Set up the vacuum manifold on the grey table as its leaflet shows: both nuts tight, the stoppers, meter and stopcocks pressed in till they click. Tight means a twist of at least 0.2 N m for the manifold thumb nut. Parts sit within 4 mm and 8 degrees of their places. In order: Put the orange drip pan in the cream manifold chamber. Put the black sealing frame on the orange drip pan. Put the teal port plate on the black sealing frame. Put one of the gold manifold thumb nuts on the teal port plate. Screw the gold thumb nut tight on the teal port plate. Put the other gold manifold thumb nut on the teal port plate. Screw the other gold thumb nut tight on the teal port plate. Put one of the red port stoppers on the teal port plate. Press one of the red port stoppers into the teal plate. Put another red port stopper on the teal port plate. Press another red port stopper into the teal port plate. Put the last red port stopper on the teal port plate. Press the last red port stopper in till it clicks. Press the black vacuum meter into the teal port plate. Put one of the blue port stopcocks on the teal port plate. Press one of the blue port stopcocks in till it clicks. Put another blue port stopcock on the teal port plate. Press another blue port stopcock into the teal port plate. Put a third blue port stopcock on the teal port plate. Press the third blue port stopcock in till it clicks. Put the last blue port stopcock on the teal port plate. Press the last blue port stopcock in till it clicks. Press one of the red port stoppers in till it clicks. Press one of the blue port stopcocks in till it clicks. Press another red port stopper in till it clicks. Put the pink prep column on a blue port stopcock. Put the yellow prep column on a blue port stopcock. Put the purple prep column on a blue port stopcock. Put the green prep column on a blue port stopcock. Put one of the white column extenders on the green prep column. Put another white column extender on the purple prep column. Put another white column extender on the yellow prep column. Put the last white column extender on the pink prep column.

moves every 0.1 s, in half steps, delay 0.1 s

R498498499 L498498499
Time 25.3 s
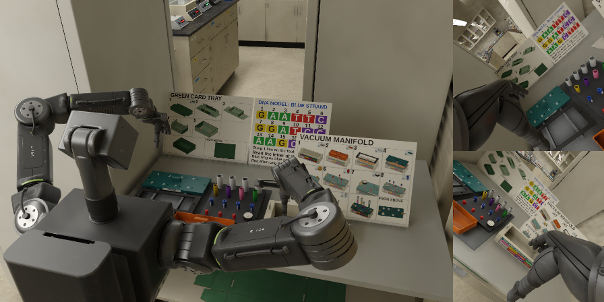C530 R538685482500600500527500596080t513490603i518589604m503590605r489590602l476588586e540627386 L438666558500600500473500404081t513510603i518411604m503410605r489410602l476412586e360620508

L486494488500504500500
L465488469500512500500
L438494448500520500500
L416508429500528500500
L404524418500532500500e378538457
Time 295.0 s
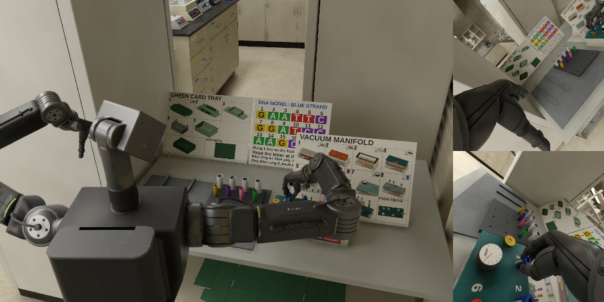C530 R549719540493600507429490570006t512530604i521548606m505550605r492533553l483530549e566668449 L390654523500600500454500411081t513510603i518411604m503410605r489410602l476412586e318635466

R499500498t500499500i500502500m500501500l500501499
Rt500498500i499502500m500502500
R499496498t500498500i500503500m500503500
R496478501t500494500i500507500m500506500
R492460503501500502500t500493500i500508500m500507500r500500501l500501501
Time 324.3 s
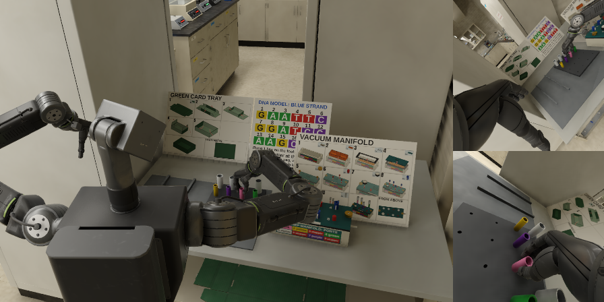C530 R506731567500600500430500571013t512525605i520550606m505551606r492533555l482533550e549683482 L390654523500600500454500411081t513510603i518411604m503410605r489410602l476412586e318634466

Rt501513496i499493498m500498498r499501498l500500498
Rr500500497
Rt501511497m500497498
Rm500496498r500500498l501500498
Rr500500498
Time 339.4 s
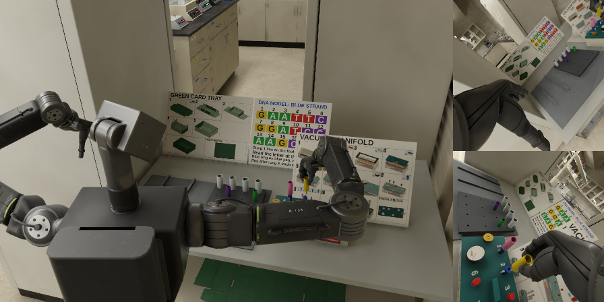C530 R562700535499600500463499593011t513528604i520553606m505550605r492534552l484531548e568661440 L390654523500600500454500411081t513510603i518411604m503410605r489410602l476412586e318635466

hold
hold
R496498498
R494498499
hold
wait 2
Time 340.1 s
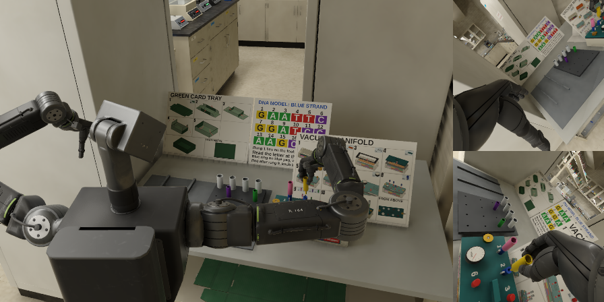C530 R561700535500600500463500593011t513528604i520553606m505550605r492534552l484531548e568661440 L390654523500600500454500411081t513510603i518411604m503410605r489410602l476412586e318635466

R502510499506500505500
R504518499510500510500
R506520498509500508500
R503514498
R499510498
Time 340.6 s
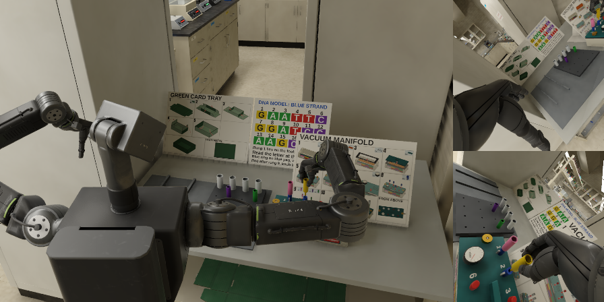C530 R562702536495600504463494593011t513528604i520553606m505550605r492534552l484531548e568661439 L390654523500600500454500411081t513510603i518411604m503410605r489410602l476412586e318635466

R497506500
R496506498
R498506497
hold
hold
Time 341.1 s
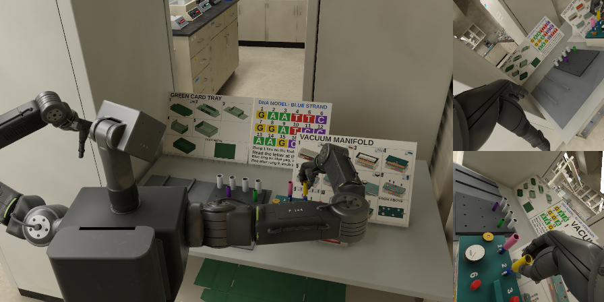C530 R562705536495600505463494593011t513528604i520553606m505550605r492534552l484531548e568661439 L390654523500600500454500411081t513510603i518411604m503410605r489410602l476412586e318635466

hold
R499502498
R499506498
R499510498
R499510498
hold
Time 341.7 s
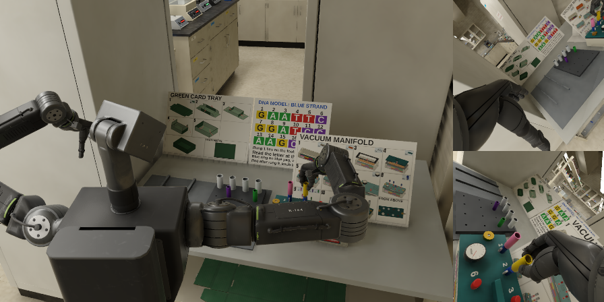C530 R562706536495600505463494593011t513528604i520553606m505550605r492534552l484531548e568661439 L390654523500600500454500411081t513510603i518411604m503410605r489410602l476412586e318635466

R499502498
hold
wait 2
R499500498t500505499i500498499m500498499
R499502498t500499500i500499500m500499500
R499500498i500501500m500501500
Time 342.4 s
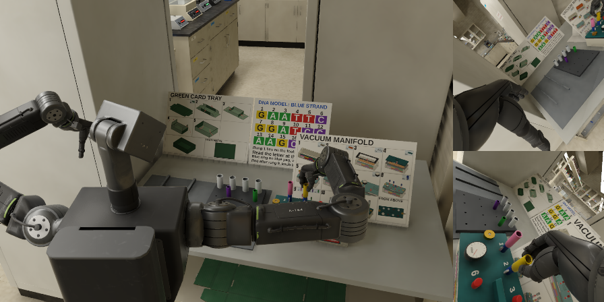C530 R562707536495600505463494593011t513528604i520553606m505550605r492534552l484531548e568661439 L390654523500600500454500411081t513510603i518411604m503410605r489410602l476412586e318635466

R499496498t500498500i500502500m500502500
Rt500498500i500503500m500503500
R499492498t500497500i500503500m500503500
R498472497t500492500i500508500m500509500r500500501l499500501
R493446500t500492500m500510500r500500502
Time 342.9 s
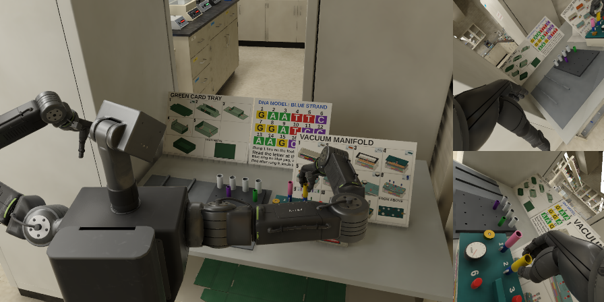C530 R562707536495600505463494593017t513525605i520556606m505553605r492534552l484531548e568661439 L390654523500600500454500411081t513510603i518411604m503410605r489410602l476412586e318635466

R467434512t500493500
R438436528499498498500i500501500r500500502l500501501
R412462542
R397488553499498498500
R390514556499498498500r500500501e492518570
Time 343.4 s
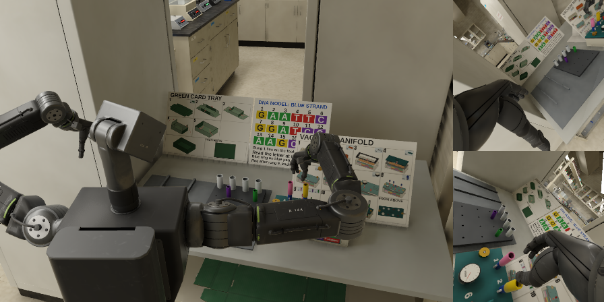C530 R553695540496600504463494593034t513516605i520563606m505563605r492534555l482532549e567662444 L390654523500600500454500411081t513510603i518411604m503410605r489410602l476412586e318635466

R389526554499498498500
R392534552499498498500
R392538552499496498500
R393542551499496498500
R393544551499498498500
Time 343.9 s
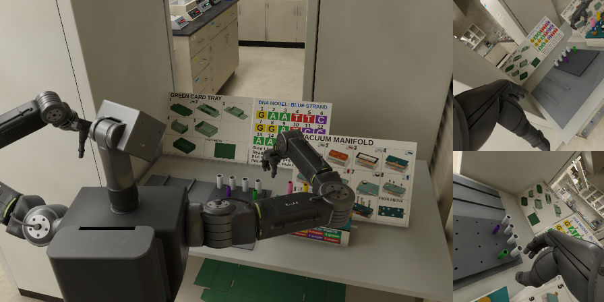C530 R529701553497600503461497592034t513516605i520563606m505563605r492534555l482532550e564667461 L390654523500600500454500411081t513510603i518411604m503410605r489410602l476412586e318634466

R393546551499498498500
R395546552499498498500
R396548551499498498500
R401552548500498497500
R420558539500498497500e448524561
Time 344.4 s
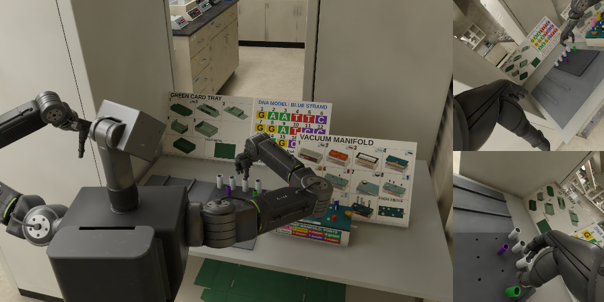C530 R505712565499600500459499591034t513516605i520563606m505563605r492534555l482532550e554674479 L390654523500600500454500411081t513510603i518411604m503410605r489410602l476412586e318634466

R443558527
R469542512
hold
hold
hold
